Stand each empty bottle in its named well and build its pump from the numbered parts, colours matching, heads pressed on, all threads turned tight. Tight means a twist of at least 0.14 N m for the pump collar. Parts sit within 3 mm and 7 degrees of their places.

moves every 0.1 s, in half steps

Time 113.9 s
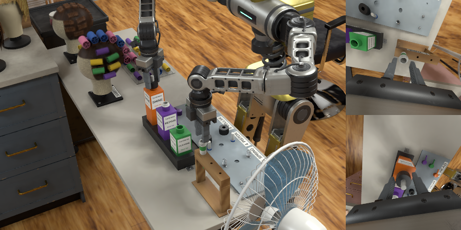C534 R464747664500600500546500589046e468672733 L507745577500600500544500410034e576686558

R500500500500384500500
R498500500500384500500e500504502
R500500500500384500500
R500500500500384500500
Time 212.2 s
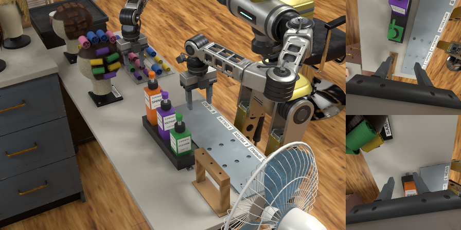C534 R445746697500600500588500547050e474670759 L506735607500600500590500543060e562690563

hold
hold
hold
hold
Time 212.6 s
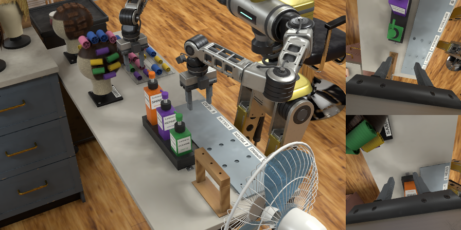C534 R445746697500600500588500547050e474670759 L506735607500600500590500543060e562691563

hold
hold
hold
hold
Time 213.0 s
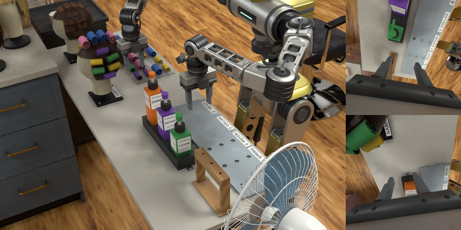C534 R445746697500600500588500547050e474670759 L506735607500600500590500543060e562691563

done
